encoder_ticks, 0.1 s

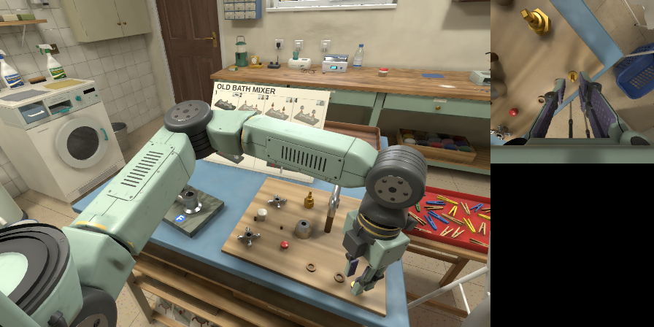R joints -10 103 86 110 77 89 -54, 543 -337 54, 0 0 -100, -73 -68 0, 24. Torso joints 618. Base. Camera 216 -256 508, 76 35 -56, 40 -92 -4
1939,3217,3029,3301,2921,3061,1433,24,618,0,0,2048

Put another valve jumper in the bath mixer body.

1940,3214,3034,3303,2926,3057,1432,24,618,0,0,2048
